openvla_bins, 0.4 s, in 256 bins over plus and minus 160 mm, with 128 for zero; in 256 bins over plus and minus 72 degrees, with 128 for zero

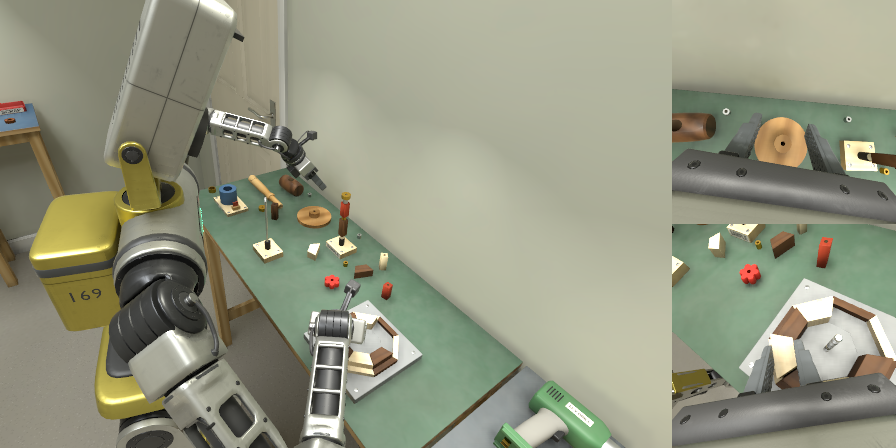R 8 235 896, 5 24 97, 98 15 -9, 27. L -60 -140 1279, 48 50 72, 47 55 -69, 58. Base. Camera 780, 7 -81 -59

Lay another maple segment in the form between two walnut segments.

129 134 132 128 128 128 34 128 128 128 128 128 128 134 128 128 128
